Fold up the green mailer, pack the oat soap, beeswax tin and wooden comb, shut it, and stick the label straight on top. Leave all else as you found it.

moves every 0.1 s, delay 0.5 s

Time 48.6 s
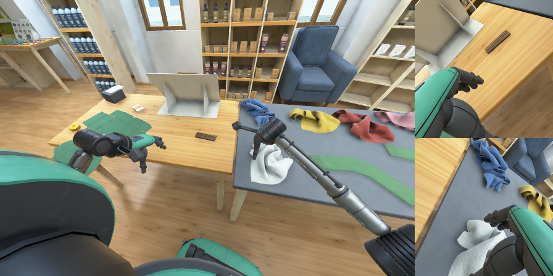C547 R550620346500600499539501592096t515488623i521606624m504606625r487607622l472604602e586581251 L446607325500600499462499408096t515512623i521394624m504394625r487393622l472396602e404587231 E524540

hold
R508495491500498500500
R522488476500495500500
R533483464500494500500
R536481461500493500500
R535481461500492500500
R534481462499492500500e537485459
R534481461499492500500
R535480461499492500500
R535481461499492501500
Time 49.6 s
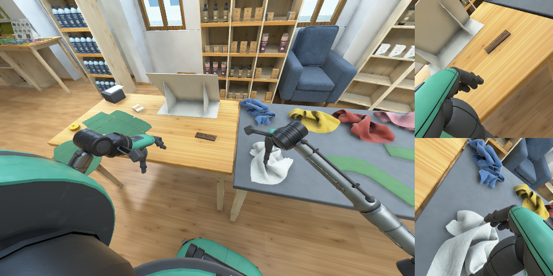C547 R561614335500600500532500595096t515488623i521606624m504606625r487607622l472604602e598581240 L446607325500600499462499408096t515512623i521394624m504394625r487393622l472396602e404587231 E524540

R536481462500493501500
R536481461500493500500
R535481461499492500500
R535481461499492500500
R535481462499492500500
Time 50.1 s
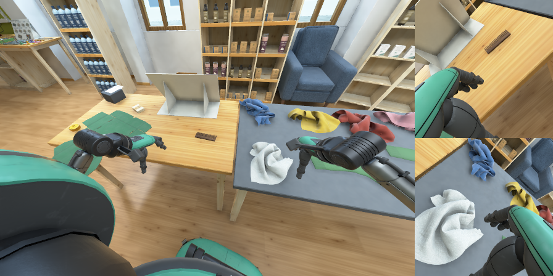C547 R577605317501600500520500598096t515488623i521606624m504606625r487607622l472604602e612574223 L446608325500600499462499408096t515512623i521394624m504394625r487393622l472396602e404587231 E524540

R535481461500493500500
R534481461500493501500
R535481461499492501500e483419462
R536480462499492501500e476436468
R537479463500493500500e474456469
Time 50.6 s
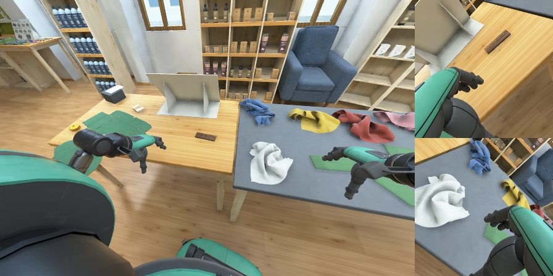C547 R596595296501600500505500600096t515488623i521606624m504606625r487607622l472604602e624548192 L446608325500600499462499408096t515512623i521394624m504394625r487393622l472396602e404587231 E524540

R536480462500494500500
R528484471501495501500
R514493485500497501500
R504499496
hold
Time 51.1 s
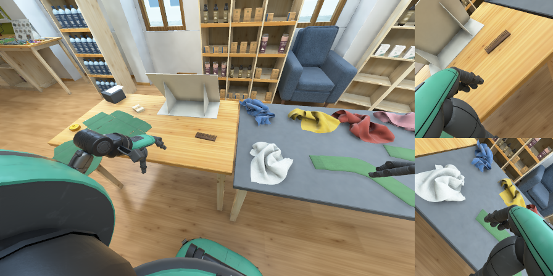C547 R612586279500600500493500600096t515488623i521606624m504606625r487607622l472604602e619517176 L446608325500600499462499408096t515512623i521394624m504394625r487393622l472396602e404586231 E524540

hold
R500499500
B502505502
B505513504
B508523507
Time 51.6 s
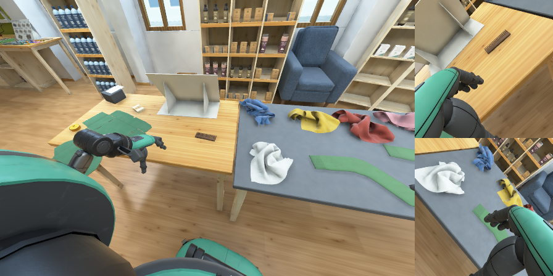C547 R620582270500600500487500599096t515488623i521606624m504606625r487607622l472604602e611510167 L446608325500600499462499408096t515512623i521394624m504394625r487393622l472396602e404587231 E524540

L497502503 B511532510
B514541513
B516548515
B518555517
B520561518
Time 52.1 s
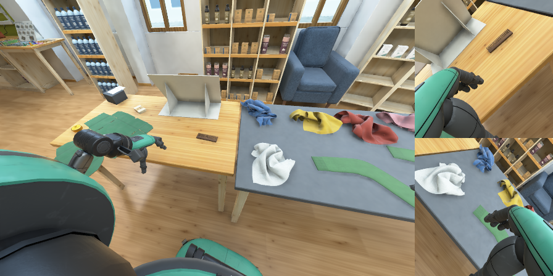C547 R620582270500600500487500599096t515488623i521606624m504606625r487607622l472604602e610510168 L445607325500600499462499408096t515512623i521394624m504394625r487393622l472396602e403587232 E524540

B522565520
B523568521
B524571522
R500500500 B524572522
B524571522
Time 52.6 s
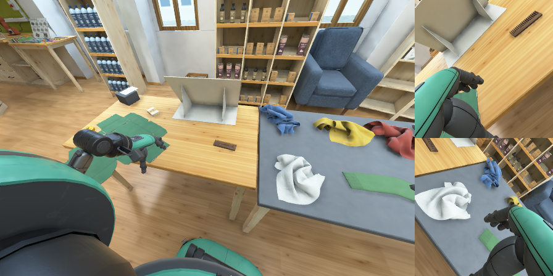C547 R620582270500600500487500599096t515488623i521606624m504606625r487607622l472604602e613510165 L446607325500600499462499408096t515512623i521394624m504394625r487393622l472396602e406587230 E524540

B523568521
B522565520
B520561519
B518555517
B516548515
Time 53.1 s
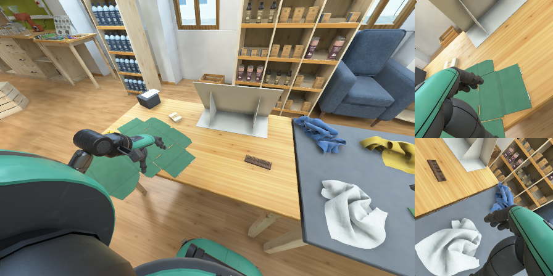C547 R620582270500600500487500599096t515488623i521606624m504606625r487607622l472604602e614510164 L446608325500600499462499408096t515512623i521394624m504394625r487393622l472396602e407587229 E524540

B514540512
B511531510
B508522507
B505513504
hold
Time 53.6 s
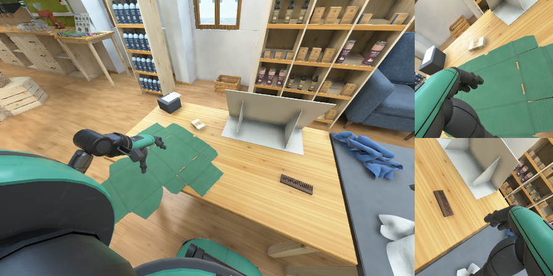C547 R621581270500600500487500599096t515488623i521606624m504606625r487607622l472604602e613510164 L446608325500600499462499408096t515512623i521394624m504394625r487393622l472396602e407586229 E524540

hold
hold
hold
hold
hold
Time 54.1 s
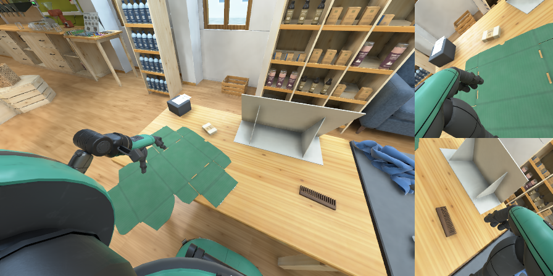C547 R621581270500600500487500599096t515488623i521606624m504606625r487607622l472604602e612510167 L446608325500600499462499408096t515512623i521394624m504394625r487393622l472396602e405587230 E524540

L501500501
L503501503500501499500
L507504507499502497500e503505508
L510507512499503496500e506509513
L515509516499503495500e509511518
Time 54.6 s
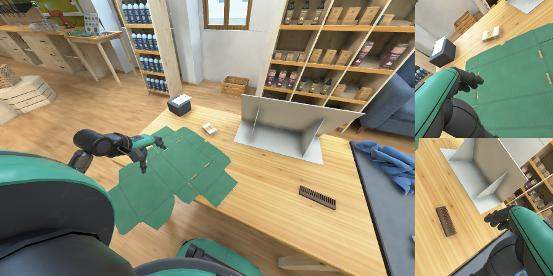C547 R621582270500600500487500599096t515488623i521606624m504606625r487607622l472604602e611510167 L446608325500600499462499408096t515512623i521394624m504394625r487393622l472396602e404587231 E524540

L520511520499504494500e510512522
L525511524499506493500e512513527
L529512527499507492500e514513532
L534512530499508492500e515512536
L538511532499510492500e517510540
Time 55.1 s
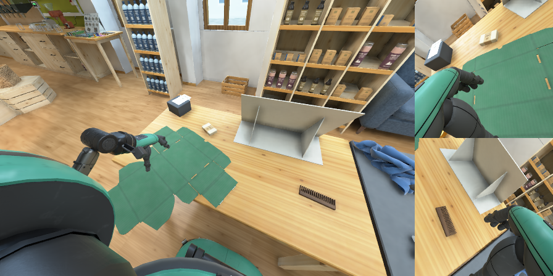C547 R621582270500600500487500599096t515488623i521606624m504606625r487607622l472604602e611510167 L450610329505600498458500409096t515512623i521394624m504394625r487393622l472396602e406590236 E524540

L542509534499511493500e519507544
L544507534500511494500
L545504535501511496500
L544502535501511498500e521495548
L542499536502511499500e520489549
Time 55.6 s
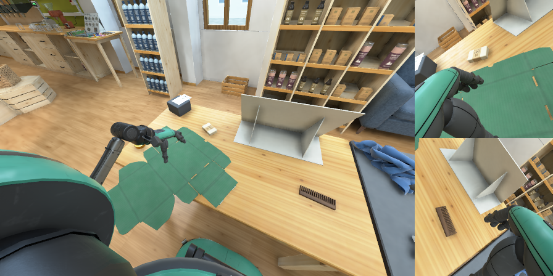C547 R621582270500600500487500599096t515488623i521606624m504606625r487607622l472604602e611510167 L464616341516599494449503414096t515512623i521394624m504394625r487393622l472396602e411595249 E524540

L538497536502510500500e519485547
L533494536503509502500e519481544
L526493535503508503500e517478541
L520490535504507504500e515476538
L514489534505505505500e513475534
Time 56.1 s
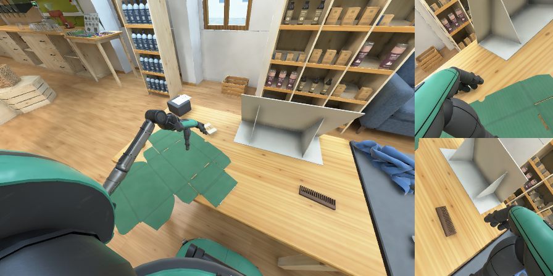C547 R621582270500600500487500599096t515488623i521606624m504606625r487607622l472604602e611510167 L486619359521597489433506426096t515512623i521394624m504394625r487393622l472396602e421595273 E524540

L508487533505504505500e511474530
L502486532505503505500e510473526
L498485530505501505500e508474522
L496485527504500505500e506476518
L494487523504500505500e505480515
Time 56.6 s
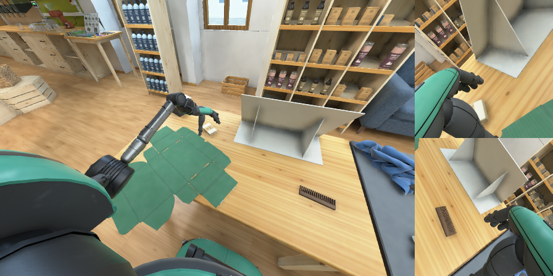C547 R621582270500600500487500599096t515488623i521606624m504606625r487607622l472604602e611510167 L499616377514599490422505438096t515512623i521394624m504394625r487393622l472396602e430585296 E524540

L494489518503500504500e504484511
L494490514503499503500e502488507
L496493509e501492505
L498496504
L499499501
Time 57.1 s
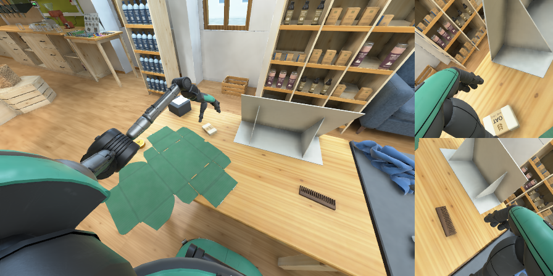C547 R621582270500600500487500599096t515488623i521606624m504606625r487607622l472604602e611510167 L499609393503600497419501441096t515512623i521394624m504394625r487393622l472396602e435570310 E524540

hold
hold
hold
R500502500 L500503500
R500509500e501512500 L500511500e503513500
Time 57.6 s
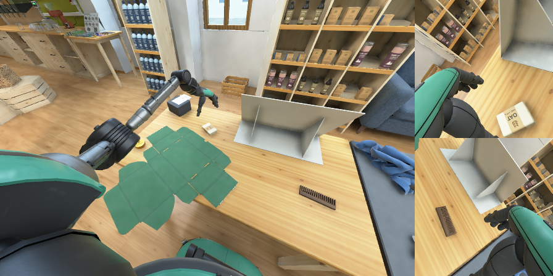C547 R621582270500600500487500599096t515488623i521606624m504606625r487607622l472604602e611510167 L497606397500600500420500440096t515512623i521394624m504394625r487393622l472396602e436567312 E524540

R500519500499500500500e501521501 L500520500499500501500e504526500
R500527501e500527502 L500529499e503536501
R501529501e499526502 L501530501e501536501
R500526501e498524501 L500527500e500534502
R500522499e497523501 L500521500e499531502
R500520499e497522500 L499519500e499530503
R500519499e496522500 L500519500e499530503
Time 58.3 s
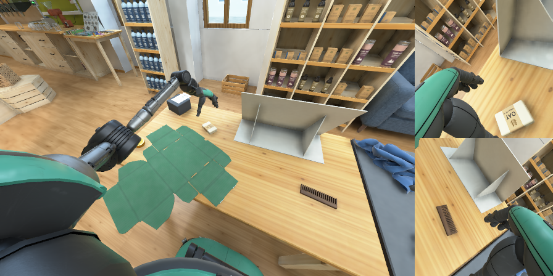C548 R620583269500600500487500599096t515488623i521606624m504606625r487607622l472604602e611511167 L496608396500600499420500440096t515512623i521394624m504394625r487393622l472396602e437568311 E524540

R500516500e495523499 L500515500e498530504
R499508500e494520497 L500506500501500500500e498524504
R499501499501500500500 L500498500e499512502
hold
hold
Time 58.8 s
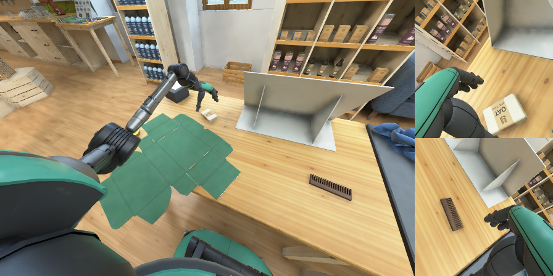C551 R618582264500600499487501599096t515488623i521606624m504606625r487607622l472604602e608509162 L493607391500600499420499440096t515512623i521394624m504394625r487393622l472396602e434571306 E524540

hold
hold
L500512501500501499500t500498501i500502501m500503500r500503500l500502501
L499521501t500493501i500507501m500508500r500508500l500505503
R500500500 L499525501t500495501i500505501m500501500r500506500l500504502
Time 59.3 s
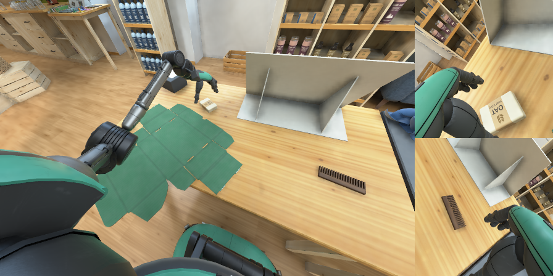C553 R616576260500600500487500599096t515488623i521606624m504606625r487607622l472604602e604507157 L491601387500600500420500440096t515512623i521394624m504394625r487393622l472396602e431571303 E524540

L500521501499500500500t500484503i500508502m500505500r500507500l500505503
L500520500t500496500i500503500m500504500r500503500l501500500
L500517500t500496500i500504500m500510500r500505500l500502501
L500511500m500505500r500505500l500504502
Lt500498499i500503499m500505500r500505500l500504502
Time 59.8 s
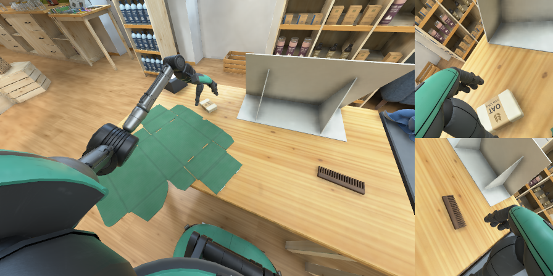C553 R616577260500600500487500599096t515488623i521606624m504606625r487607622l472604602e605507157 L491605387500600500420500440096t515510624i521397625m504397625r488396622l472398603e432573302 E524540

Lt500497500i500503500m500503500r500504500l500504502
Li500504500
Lt500487501i500506501m500504500
Lt500496500i500504500m500504500r500505500l500503501
Li500503500m500505500r500505500l500504501
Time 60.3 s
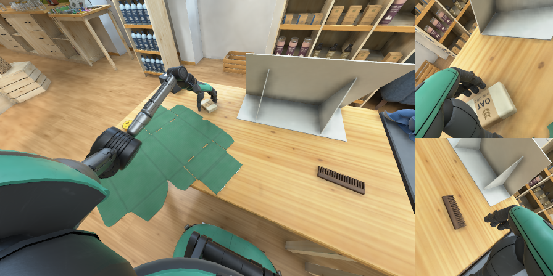C553 R616577260500600500487500599096t515488623i521606624m504606625r487607622l472604602e605507157 L491614387500600499420500441080t515501625i521405626m504406625r488405622l472403606e433575301 E524540

Lt500500499i500502499m500505500r500505500
Li500503500m500505500r500505500l500507501
Lt500497500i500504500m500505500r500505500l500506500
Lt500496500i500505500m500505500r500505500l500506500
Lt500495500i500504500m500505500r500505500l500504500
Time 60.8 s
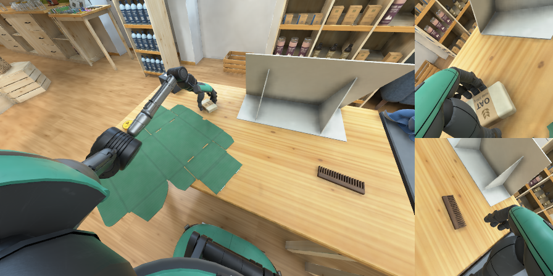C553 R616577260500600500487500599096t515488623i521606624m504606625r487607622l472604602e605507157 L491614387500600499420500440065t515491625i521412626m504411625r488411622l472408608e433575301 E524540

Li500505500m500505500r500505500l500505500
Lt500496500i500505500m500505500r500505500l500505500
Lt500501500i500505500m500500499r500501500l500505500
Lt499500500i500501500m500501500
Lt500490499i500503499m500502499r500501500
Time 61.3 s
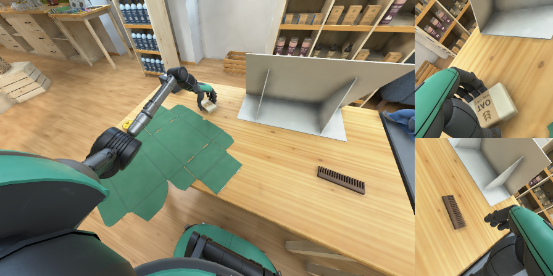C553 R616577260500600500487500599096t515488623i521606624m504606625r487607622l472604602e605507157 L491614387500600499420500440057t515489624i521417625m504418625r488418622l472418609e433575301 E524540

Lt501480497i500507499m500505499r500502500
Lt501474496i500511499m500507499r500503500
Lt501477496r500504499
Lt501476496i500514498m500509498l500502500
hold
hold
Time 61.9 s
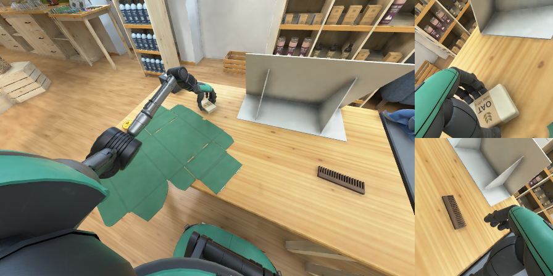C553 R616577260500600500487500599096t515488623i521606624m504606625r487607622l472604602e605507157 L491614387500600499420500440053t515489624i521421625m504421625r488421622l472424609e433575301 E524540

L500488499t500476496
L502477496
L508475483501498500500
L515484467500496500500
L519491455500495500500
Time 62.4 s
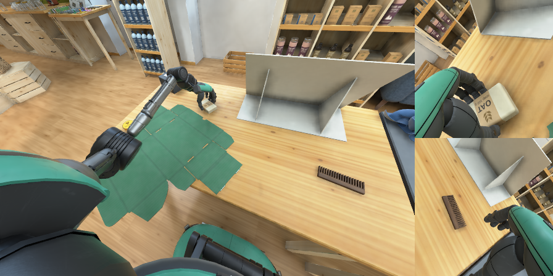C553 R616577260500600500487500599096t515488623i521606624m504606625r487607622l472604602e605507157 L491614387501600499420500440049t516486624i521422625m504422625r487422621l472426609e433575301 E524540

L522492451500494500500
L523494450499494500500
L524494450499494500500
L526496451499495500500
L529497452499495501500
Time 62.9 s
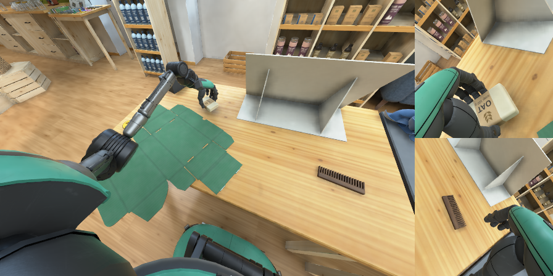C553 R616577260500600500487500599096t515488623i521606624m504606625r487607622l472604602e605507157 L495606379501600500422500438049t516486624i521422625m504422625r487422621l472426609e428577297 E524540

L532500455499496501500
L534500457500497500500
L535502457500497500500
L536501457499497500500
L536502457499496500500
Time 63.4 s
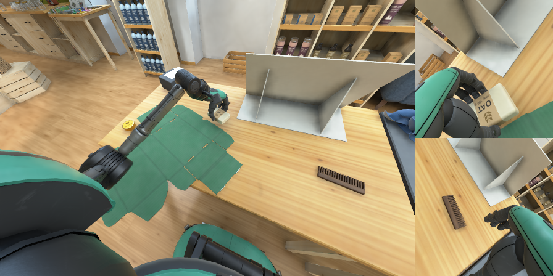C553 R616577260500600500487500599096t515488623i521606624m504606625r487607622l472604602e605507157 L506603357501600500428501430049t516486624i521422625m504422625r487422621l472426609e426583291 E524540

L536501457499496500500
L535502457500497500500t499476495
L535501457500497500500
L535502457500497500500
L536501457499496500500e533502496
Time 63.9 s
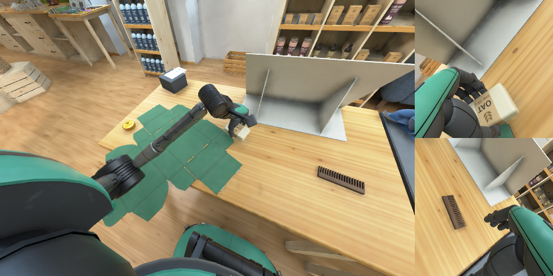C553 R616577260500600500487500599096t515488623i521606624m504606625r487607622l472604602e605507157 L525604332501600500434500425049t516486624i521422625m504422625r487422621l472426609e437590286 E524540

L536501457500496500500e533497501
L535501458500496500500e535497498
L535502457500497500500
L535502457499497500500
L534502458500497500500e537495489
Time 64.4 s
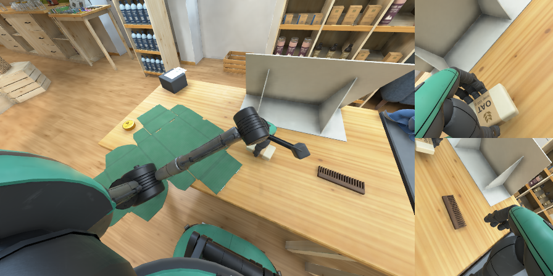C553 R616577260500600500487500599096t515488623i521606624m504606625r487607622l472604602e605507157 L543604311501600500438500421049t515486624i521422625m504422625r487422621l472426609e453594282 E524540

L531504463500497500500e532488501
L521513475500498500500e518487509
L510521488e504491510
L502522497e496496509
L500517499t500482497i500510499m500506499r500502500e496498507
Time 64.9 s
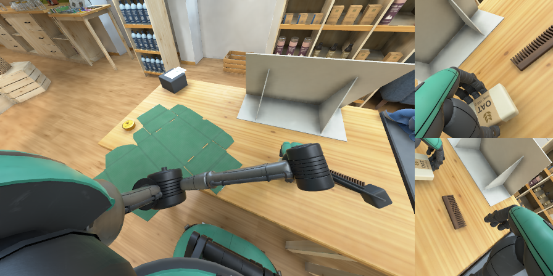C553 R616577260500600500487500599096t515488623i521606624m504606625r487607622l472604602e605507157 L559605292501600500443500418049t515486624i521422625m504422625r487422621l472426609e468593279 E524540

L499509500t500494500i500503500m500502500r500501500e497499504
Lt501500500i500499500m500499500r500499500l500499500e499500502
Lt500501500i500498500m500498500r500498500l500498500
L500504500t500501500i500498500m500498500r500498500l500497500
Lt500502500i500498500m500498500r500497500l500497500
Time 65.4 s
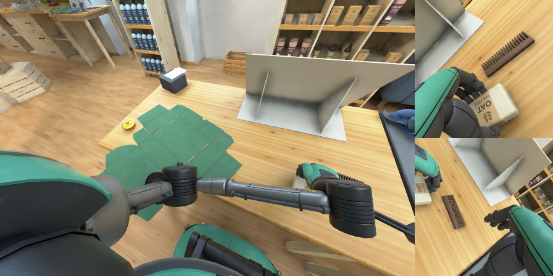C553 R616577260500600500487500599096t515488623i521606624m504606625r487607622l472604602e605507157 L568612281500600500446500416049t515486624i521422625m504422625r487422621l472426609e475589282 E524540

Lt500505500i500494500m500494500r500494500l501495500
Lt500509500i500489500m500489500r500491500l500485499
Li500488500m500488500l500487499
L499501501t500504500i500490499m501490500
Lt500499500i500494499m501493500
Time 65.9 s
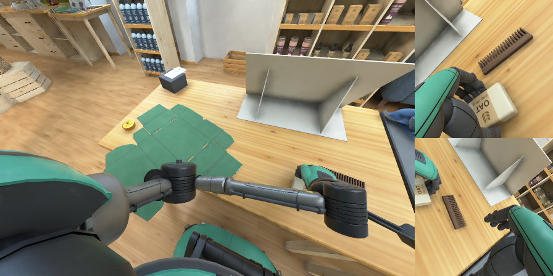C553 R616577260500600500487500599096t515488623i521606624m504606625r487607622l472604602e605507157 L568614280501600500446500416054t515489624i521420625m504420625r487421621l472424609e475589283 E524540

Li500501500l501501500
Li500504501m500499501l501500500
Lt500494500i500506501m499502501
Lt500488500i500507500m499505500l500499500
Lt500484499i500508500m499506500
